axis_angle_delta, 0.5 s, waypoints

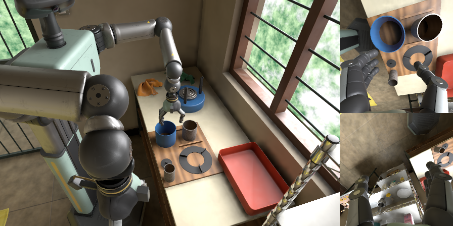R 434 -513 585, 0 0 -100, 0 100 0, 126, tips 0 -75 145, 23 74 147, 0 74 147, -23 74 147. L 458 155 230, 0 0 -100, 99 10 0, 82, tips 0 50 145, 23 -49 147, 0 -49 147, -23 -49 147. Base. Camera 551 -708 1089, -9 73 -68, 99 12 1

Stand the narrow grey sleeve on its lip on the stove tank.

right position: 0.0 -0.1 0.0; rotation: 0.28 -0.95 -0.09 0.1
left position: 1.4 -18.2 -5.8; rotation: -0.60 0.00 -0.80 0.6; thumb: 0.0 0.0 0.0; index: 0.0 0.0 0.0; ring: 0.0 -0.1 0.0
base: 0.0 0.0 0.0
